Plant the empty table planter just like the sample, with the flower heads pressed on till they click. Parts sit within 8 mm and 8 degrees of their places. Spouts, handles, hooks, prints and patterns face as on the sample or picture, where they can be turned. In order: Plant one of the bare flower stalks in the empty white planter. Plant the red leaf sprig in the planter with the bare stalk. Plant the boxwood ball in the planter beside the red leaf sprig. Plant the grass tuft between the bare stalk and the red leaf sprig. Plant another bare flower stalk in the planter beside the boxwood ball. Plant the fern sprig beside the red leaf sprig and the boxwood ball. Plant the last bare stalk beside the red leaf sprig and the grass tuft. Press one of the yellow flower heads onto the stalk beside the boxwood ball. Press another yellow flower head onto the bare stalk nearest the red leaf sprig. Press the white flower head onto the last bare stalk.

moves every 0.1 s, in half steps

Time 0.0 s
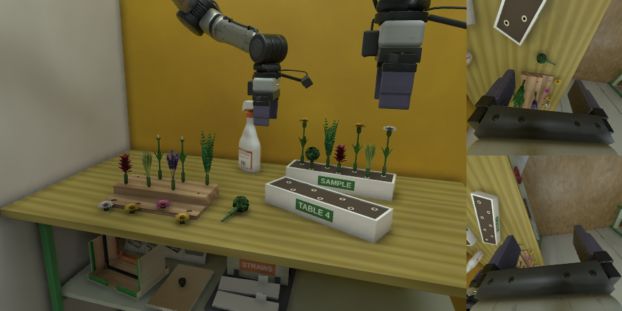C517 R561522386500600500471500404094e494454344 L523549484500600500471500404094e473478544

hold
B500503495
B500510483
B500521466
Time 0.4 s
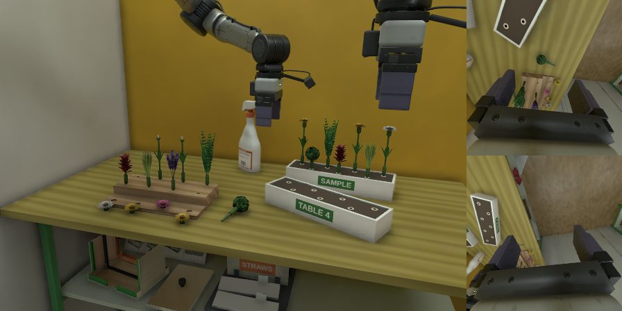C517 R560522384500600500468500405094e493454344 L525549483500600500468500405094e476478545

B499531449
B498538437
B496541431
B494542430
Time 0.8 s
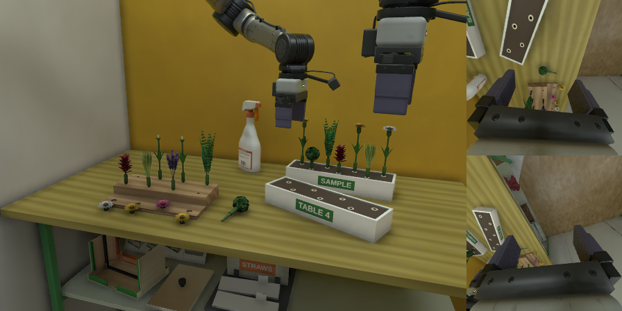C517 R556522373500600500451500413094e484454345 L540549477500600500451500413094e500478546

B493539433
B492534441
B492526455
B494516471
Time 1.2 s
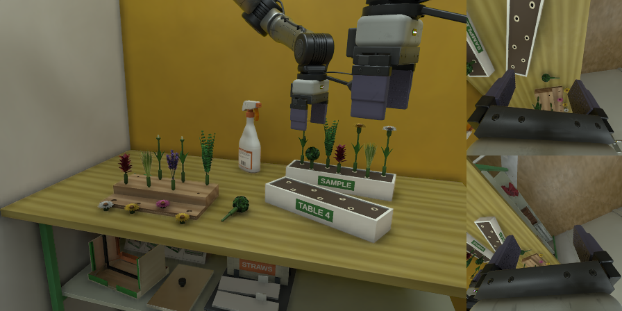C517 R549522366500600500439500421094e472454349 L548549471500600500439500421094e523478544

hold
hold
hold
hold
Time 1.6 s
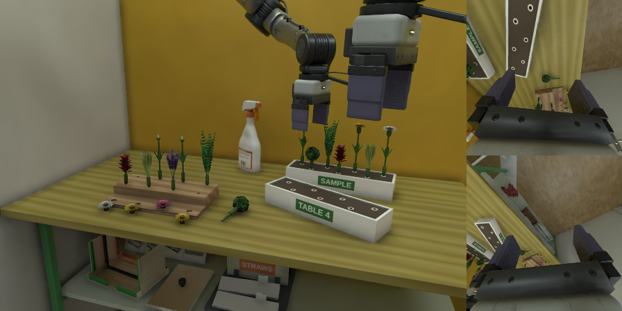C517 R548522365500600500437500422094e470455350 L549549470500600500437500422094e525478544

hold
L496500503
L480502516500506500500
L459504534500512500500
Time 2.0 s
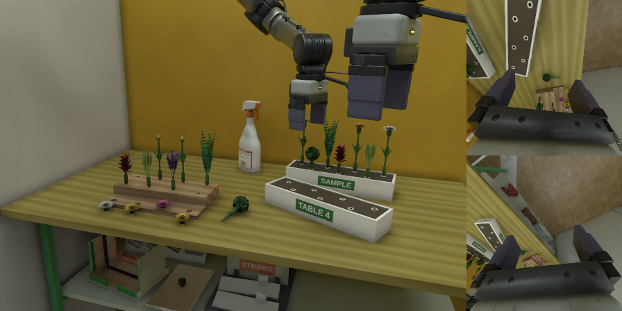C517 R548522365500600500437500422094e471454350 L546549472500600500435500424094e525477545

L436508556500518500500
L420510568500522500500
L413510576500524500500
L412508575500524500460
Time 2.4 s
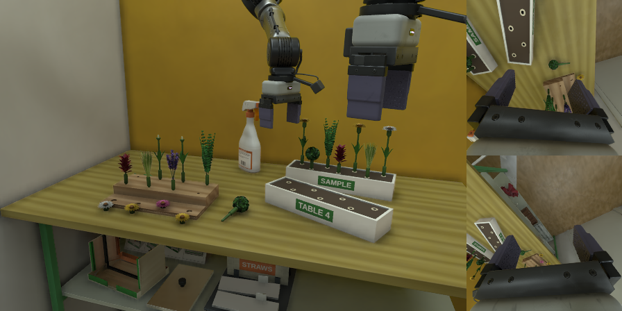C517 R548522365500600500437500422094e471454350 L530551486501600500424500435094e522465555

L411508572500526500460
L409510571499526502460
L407510568499524502500
L405510567502524501460
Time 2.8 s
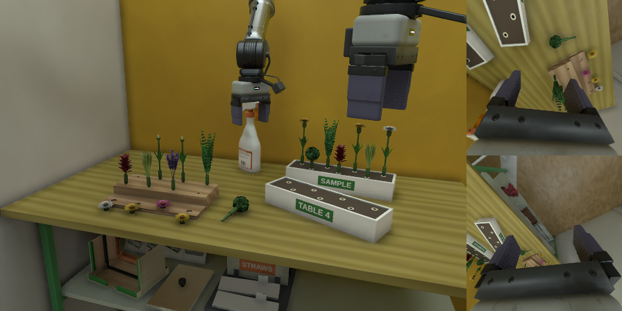C517 R548522365500600500437500422094e470454350 L510553501500600499414500450072e521453560

L401510560502524501460
L400510555500524500467
L397508551500524500500
L395508548500524500500
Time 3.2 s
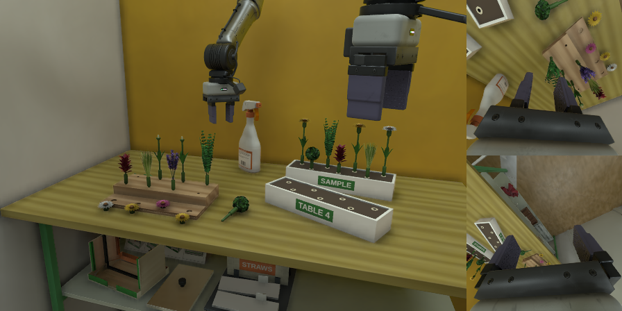C517 R548522365500600500437500422094e470454350 L492555511500600500407500464040e518451563

L394510545500524500500
L392510539500526500500
L391510537500526500500
L392512535500524500500
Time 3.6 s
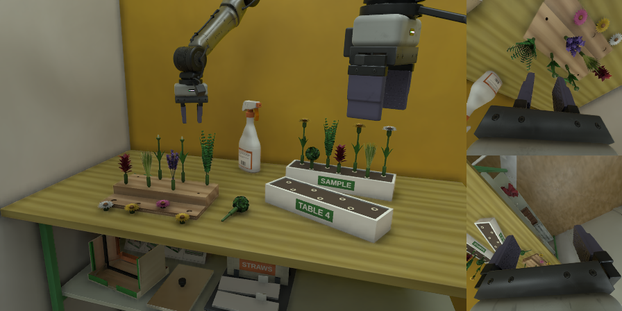C517 R548522365500600500437500422094e471454350 L467557520500600500401500484034e508457568

L393514533502524501500
L394516532502524501500
L408520527500520500500
L429522523500516500500
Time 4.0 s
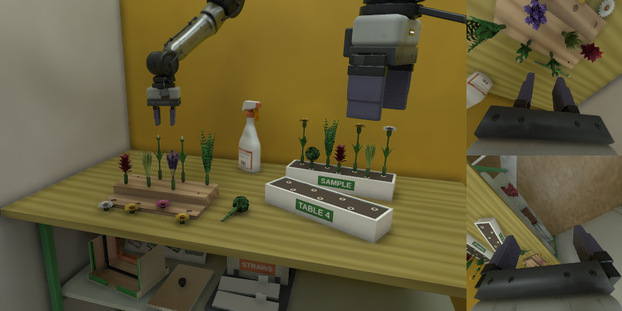C517 R548522365500600500437500422094e471454350 L446561527500600500400500499034e494463571

L458524514500512500500
L478524506
L495516502500502500500
hold
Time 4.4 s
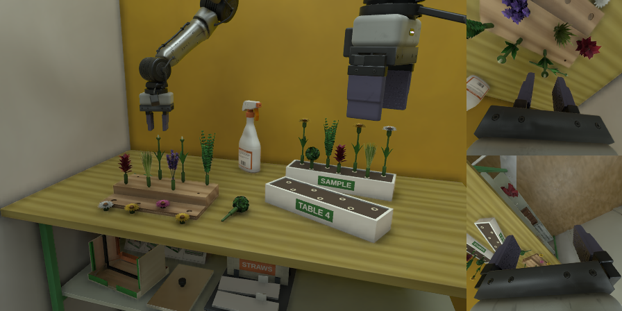C517 R548522365500600500437500422094e471454350 L442565528500600500400500503034e488467571

hold
hold
hold
L500514500
L497530501
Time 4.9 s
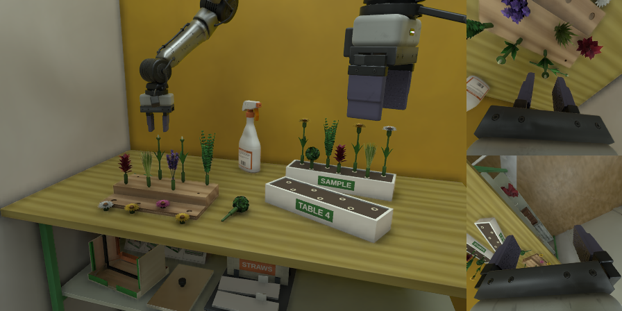C517 R548522365500600500437500422094e470454350 L442566528500600500400500503034e488467571

L497542501
L498544499500500500466
L500538500
L500528500
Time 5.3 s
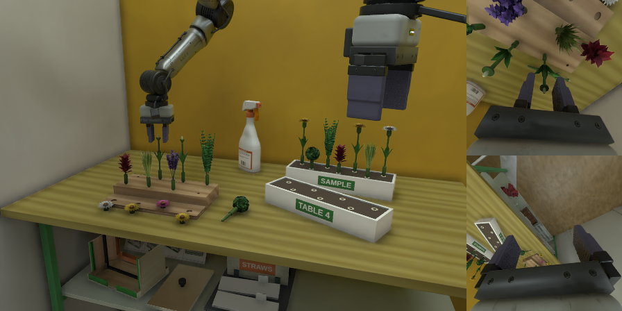C517 R548522365500600500437500422094e471454350 L442575528500600500400500503029e485472570

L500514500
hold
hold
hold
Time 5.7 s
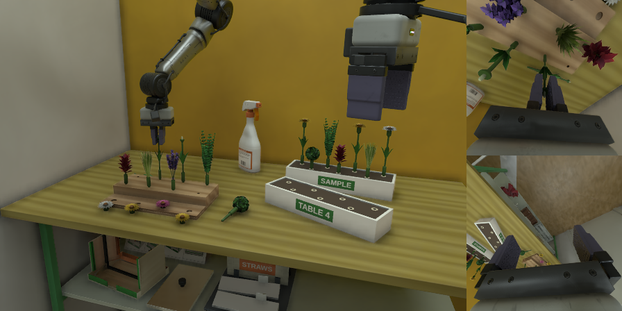C517 R548522365500600500437500422094e471454350 L442576528500600500400500503010e484473570

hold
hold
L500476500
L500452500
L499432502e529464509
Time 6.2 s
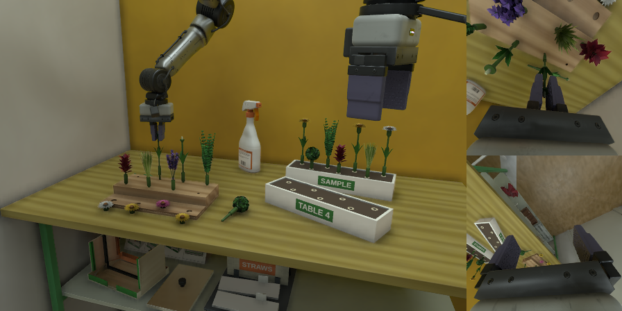C517 R548522365500600500437500422094e470454350 L442571528500600500400500504011e486471571

L501422503500498500500
L510410503500492500500
L526406507500488500500e565442501
L558422511500488500500e588438489
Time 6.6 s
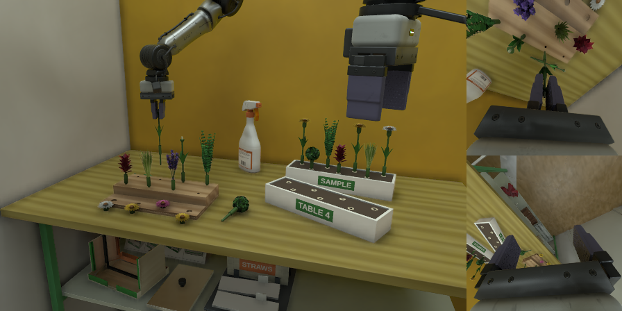C517 R548522365500600500437500422094e471454350 L444553529500600500400500499009e495460572

L588448514500488500500
L606478514500488500500
L611500514500486500500
L611516513500486500500
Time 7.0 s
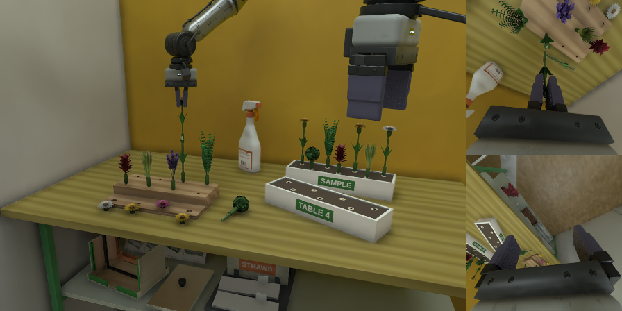C517 R548522365500600500437500422094e470455350 L464547532500600500401500490009e514447567

L611522513500488500500
L611528513500488500500
L610532512500488500500
L610532507500486500500
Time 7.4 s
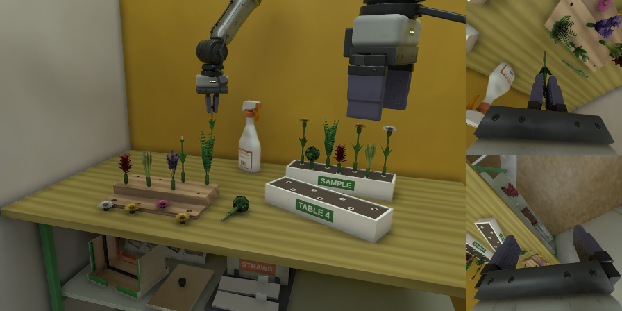C517 R548522365500600500437500422094e470455350 L487552534500600500402500481009e524438561

L610530503500486500500
L611526496501488498500
L610522489501488498500
L608516481500488500500
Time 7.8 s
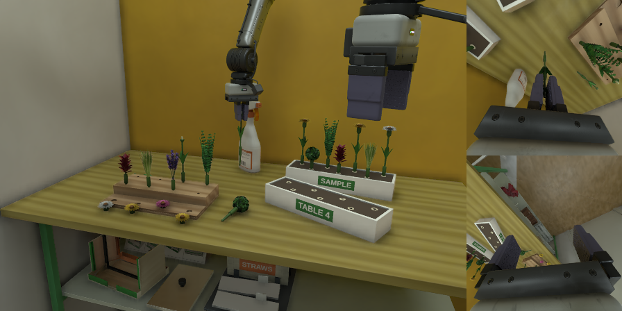C517 R548522365500600500437500422094e471455350 L510558533500600500404500472009e527436559

L608512472500488500500
L609506463500486500500
L603502456500486500500
L601496448500486500500
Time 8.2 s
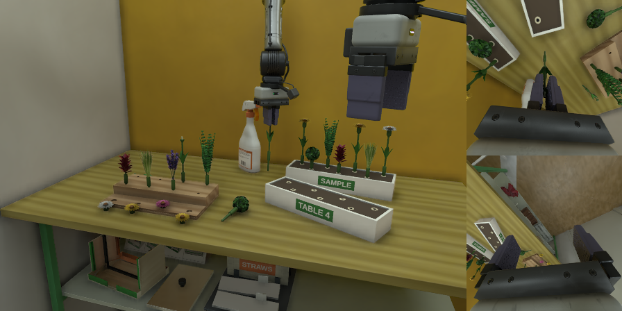C517 R548522365500600500437500422094e470455350 L533559526500600500407500463009e526438559

L595492442500488500500
L590486435500488500500
L586480429500488500500
L580476423500488500500e490570490
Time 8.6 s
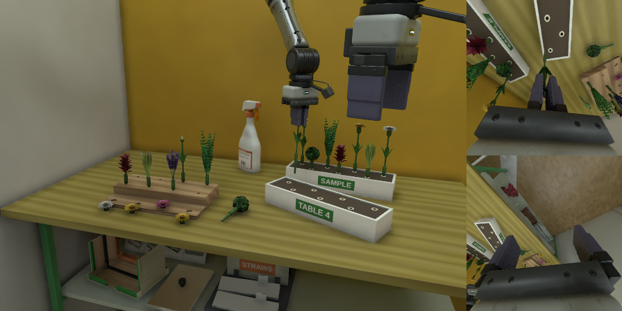C517 R548522365500600500437500422094e471455350 L552556513499600500411500454009e524449559

L577472421501486498500e492576482
L572472418501486498500
L571472415499488497500
L572474414498488499500
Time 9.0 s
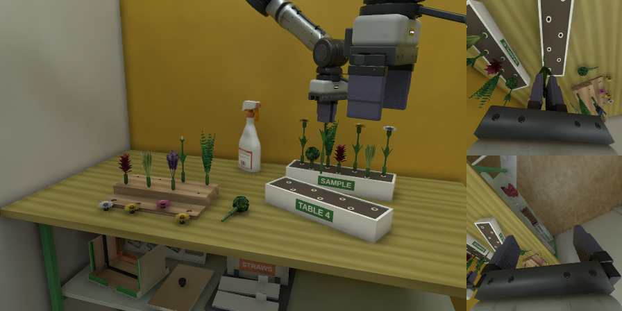C517 R548522365500600500437500422094e471454350 L567550496500600500416500446009e524465553

L572476414500486500500
L572482414500486500500
L570490413501488498500
L569504415501488498500
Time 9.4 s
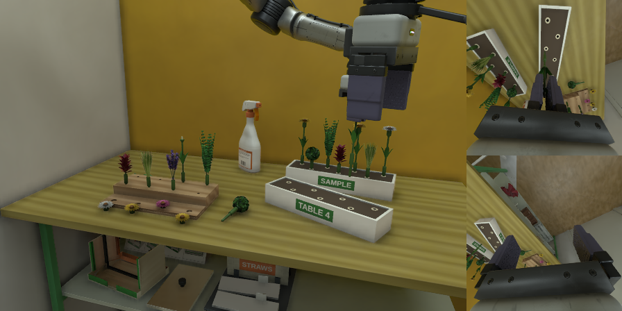C517 R548522365500600500437500422094e471454350 L582547478500600500421500439009e530479537

L564520419500488500500
L548542442500490500500
L528554465501492498500
L511550488
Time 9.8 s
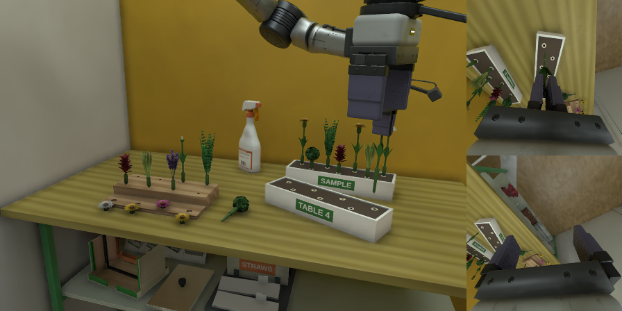C517 R548522365500600500437500422094e471454350 L592554465499600500426500433009e534487518

L504536497
L500520504
hold
L499500502500498500500
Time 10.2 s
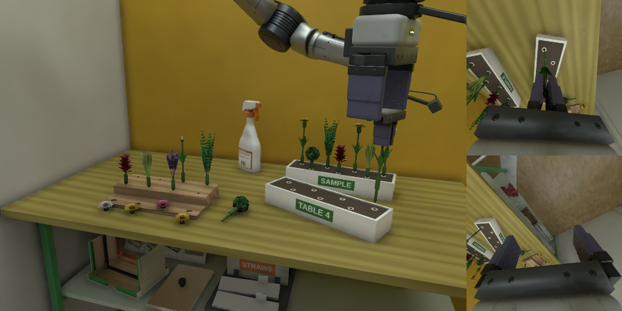C517 R548522365500600500437500422094e471454350 L593558465500600500426500432009e534489516

hold
hold
hold
hold
L502510501
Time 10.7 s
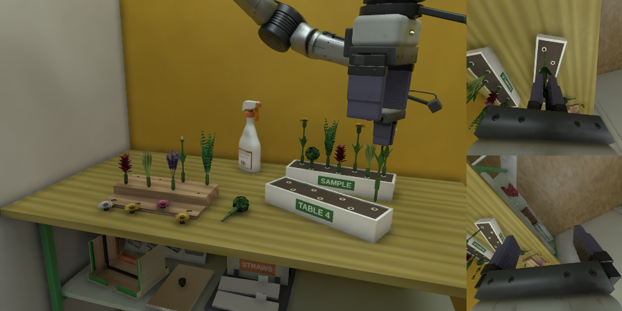C517 R548522365500600500437500422094e471454350 L593558465500600500427500432009e534489516

L504518502
L502522501
L503518499
L501516498
